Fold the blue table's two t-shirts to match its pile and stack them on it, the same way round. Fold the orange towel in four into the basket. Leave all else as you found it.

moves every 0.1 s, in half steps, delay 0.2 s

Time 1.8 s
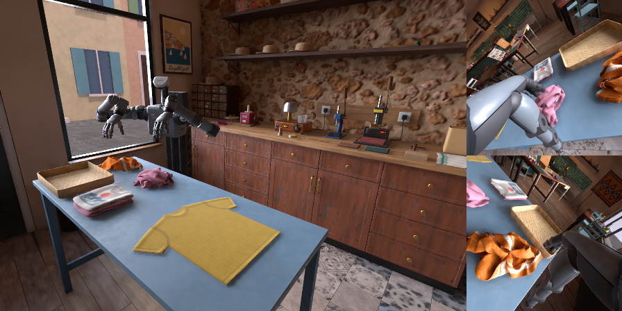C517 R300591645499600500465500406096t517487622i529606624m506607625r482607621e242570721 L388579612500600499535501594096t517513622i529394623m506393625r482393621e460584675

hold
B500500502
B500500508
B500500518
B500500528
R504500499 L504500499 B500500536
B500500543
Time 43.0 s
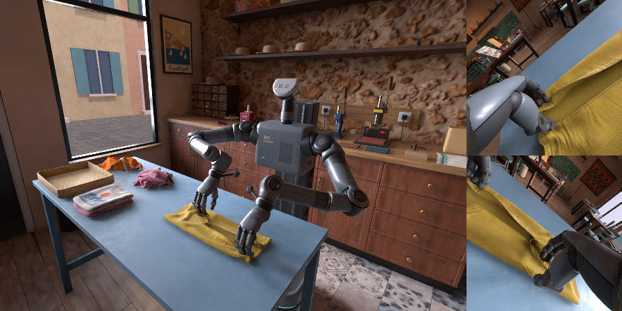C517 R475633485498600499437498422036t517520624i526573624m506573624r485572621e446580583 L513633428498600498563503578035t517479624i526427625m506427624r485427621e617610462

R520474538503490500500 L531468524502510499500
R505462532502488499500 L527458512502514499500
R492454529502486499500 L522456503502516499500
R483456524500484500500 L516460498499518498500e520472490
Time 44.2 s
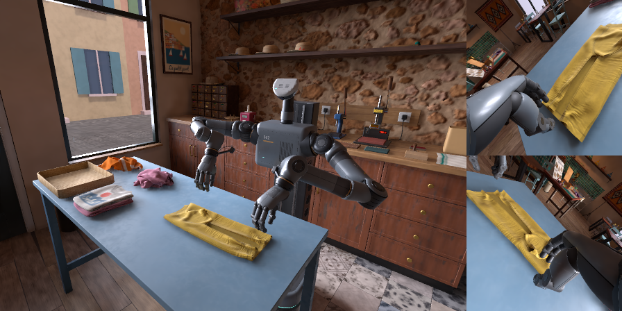C517 R467613503499600501469501405036t517520624i526573624m506573624r485572621e449561611 L526613431499600499586501550035t517479624i526427625m506428624r485427621e630600460

R454484526499480498500 L508484491502518499500
R462490523500484500500 L508490494500516500500
R476496514501490502500 L506494495500510500500
R489500506 L505498496500506500500
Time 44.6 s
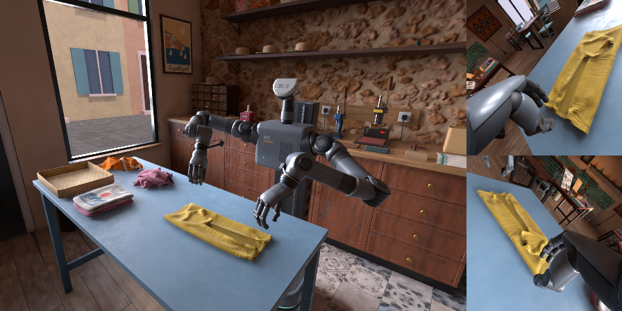C517 R457609509500600500482500402036t517520624i526573624m506573624r485572621e453555620 L528610430499600499592501538035t517479624i526427625m506428624r485427621e631597460

hold
hold
hold
B504500500
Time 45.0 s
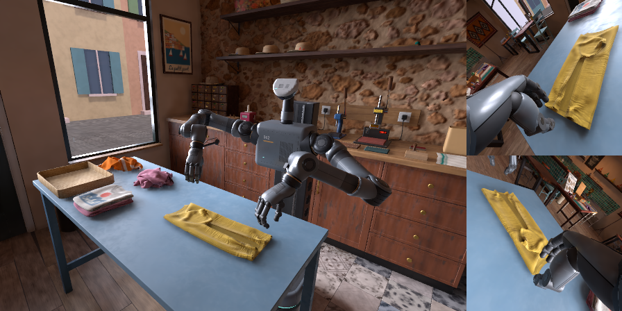C517 R456609510499600501484501401036t517520624i526573624m506573624r485572621e454555621 L528610429499600499593501536035t517479624i526427625m506428624r485427621e632597460

B517500500
B533500499
B543500499
B543500499
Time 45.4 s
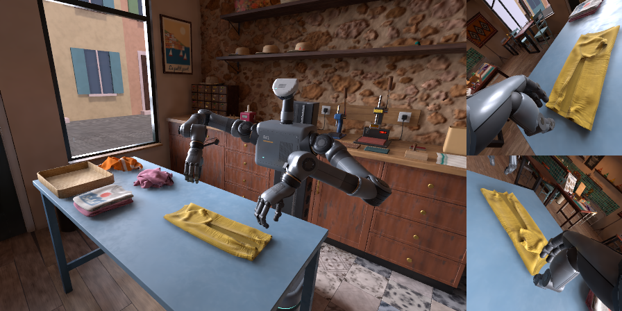C517 R452609505499600500484500401036t517520624i526573624m506573624r485572621e449555615 L525609424499600499593501536035t517479624i526427625m506428624r485427621e627597454

B534500500
B517500500
hold
hold
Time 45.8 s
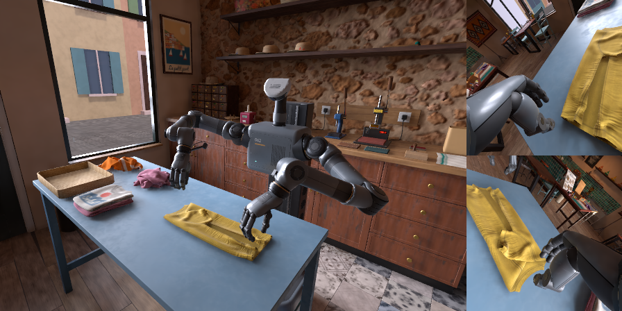C517 R442610492500600501484501401036t517520624i526573624m506573624r485572621e440555604 L514610411500600500593500536035t517479624i526427625m506428624r485427621e618597443

hold
hold
hold
hold
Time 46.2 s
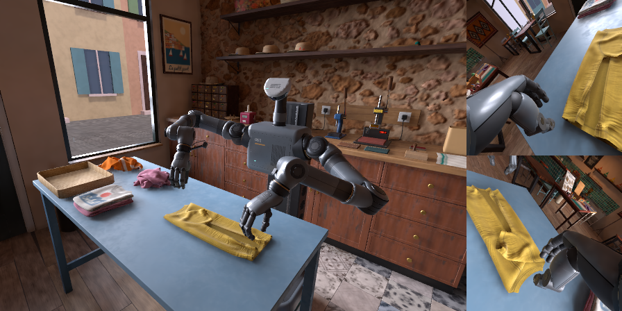C517 R443609493499600501484501401036t517520624i526573624m506573624r485572621e441555605 L515610413499600499593501536035t517479624i526427625m506428624r485427621e618597443

hold
hold
R503502500500500497500
R507502502502502493500
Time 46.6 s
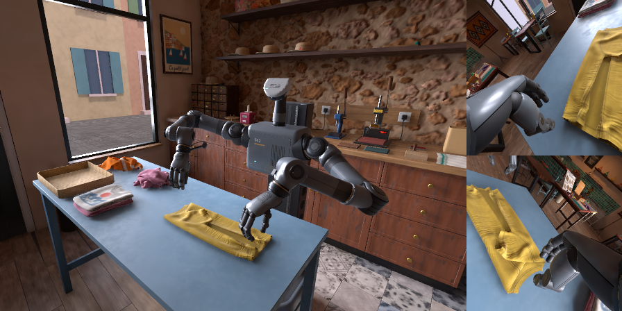C517 R443609493499600501484501401036t517520624i526573624m506573624r485572621e440555604 L515609413499600499593501536035t517479624i526427625m506428624r485427621e618597443

R515504506503504488500
R522504508502508480500
R529504510503510475500
R536502510504512469500
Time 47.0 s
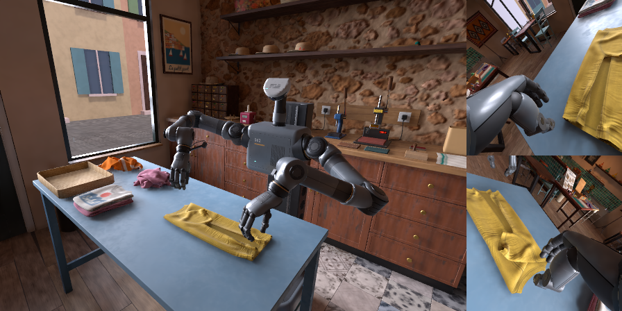C517 R446610494509600502481504402036t517520624i526573624m506573624r485572621e441555605 L515610413499600499593501536035t517479624i526427625m506428624r485427621e618597443

R541500511506514462500
R547496508505516455500
R552488502503520449500
R556478494502524445500
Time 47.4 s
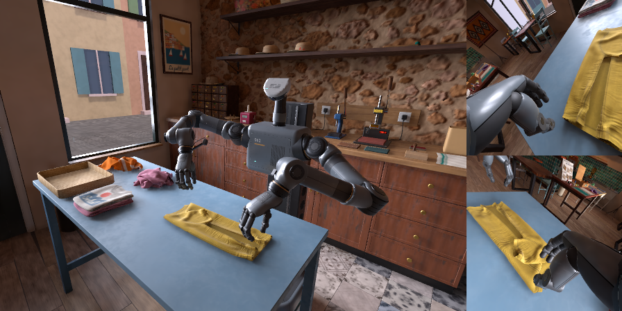C517 R455610496532595503474512404036t517520624i526573624m506573624r485572621e441555606 L515610412499600499593501536035t517479624i526427625m506428624r485427621e618597443

R558466483502528438500
R556454471498534430500
R547444460498538423500e497510500
R536434451498544417500
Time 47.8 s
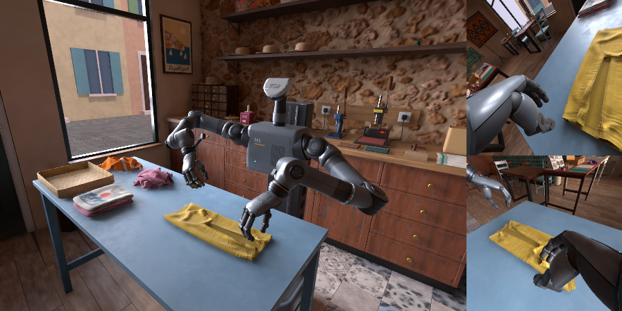C517 R470602492574567491463530412036t517520624i526573624m506573624r485572621e441556607 L515610412499600499593501536035t517479624i526427625m506428624r485427621e618597443

R519430444501550410500
R497434441506554404500
R476442440512558399500e495524494
R455458444519558395500e495520494
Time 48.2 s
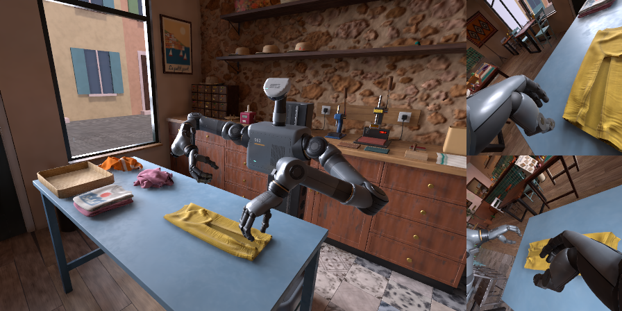C517 R476587481592517464461553425036t517520624i526573624m506573624r485572621e440561606 L515610412499600499593501536035t517479624i526427625m506428624r485427621e618597443

R438482450525558393500e495528497
R425504457530560392500e496528498
R418520468534558394500
R418530480535556399500
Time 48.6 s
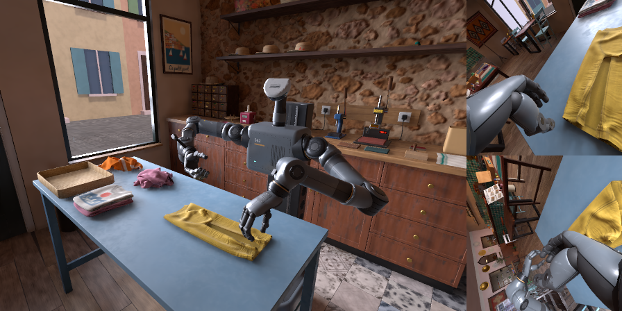C517 R463578468557464426489586449036t517520624i526573624m506573624r485572621e439566605 L515609412499600499593501536035t517479624i526427625m506428624r485427621e618597443

R420530489533554403500
R428524499532552408500e500502503
R434510506531550414500e501492502
R443502515528548419500e501488502
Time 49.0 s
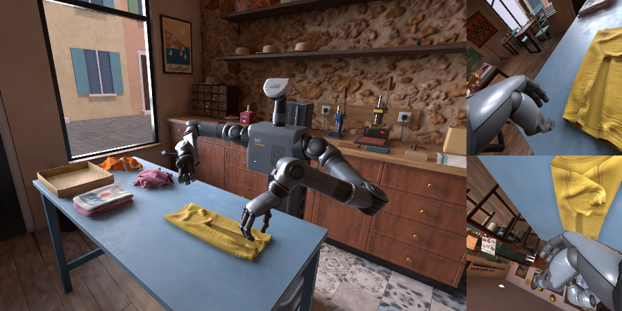C517 R443584463491467406540585466036t517520624i526573624m506573624r485572621e439569605 L515610412499600499593501536035t517479624i526427625m506428624r485427621e618597443

R449498522525548422500e502484503
R457500529526546423500e501492502
R469508535529546424500e499498496
R481524543533544423500e499502498
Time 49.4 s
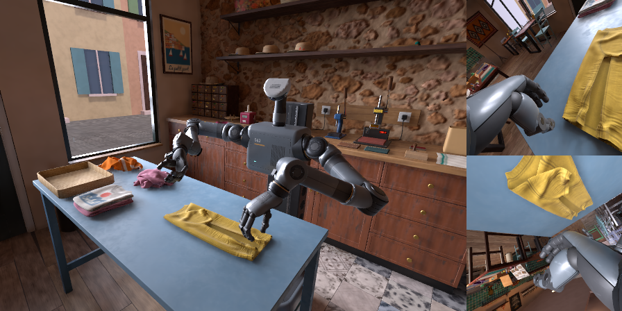C517 R428587469445512417574554459036t517520624i526573624m506573624r485572621e439566606 L515610412499600499593501536035t517479624i526427625m506428624r485427621e618597443

R496540549537540425500e498510494
R510546551540536428500e495522491
R521546552541532432500e494528492
R528542555540526438500e495526491
